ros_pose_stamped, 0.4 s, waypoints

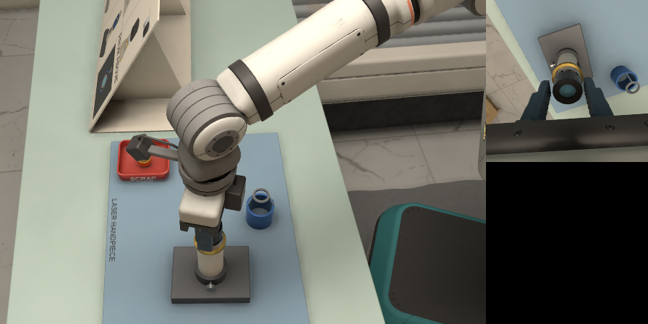R 555 510 160, 0 0 -100, 10 -99 0, 42. Camera 403 920 880, 16 -59 -79, -96 -29 3
pose: {position: {x: 0.5553, y: 0.5097, z: 0.1605}, orientation: {x: -0.999, y: -0.050, z: -0.002, w: 0.000}}
gripper: {position: 0.0424}

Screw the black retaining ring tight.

pose: {position: {x: 0.5548, y: 0.5096, z: 0.1601}, orientation: {x: -0.998, y: -0.059, z: -0.002, w: 0.000}}
gripper: {position: 0.0000}
